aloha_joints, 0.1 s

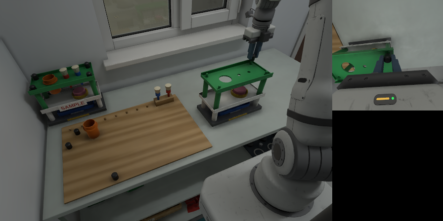R joints 28 24 98 0 58 -27, 525 -253 234, -1 0 -100, -2 -100 0, 21. Torso joints 503. Base. Camera -70 375 674, 68 -25 -69, -38 -92 -5
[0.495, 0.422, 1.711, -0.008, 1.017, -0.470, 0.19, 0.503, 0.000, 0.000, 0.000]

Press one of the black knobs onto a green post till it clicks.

[0.494, 0.428, 1.720, -0.009, 1.001, -0.468, 0.10, 0.503, 0.000, 0.000, 0.000]
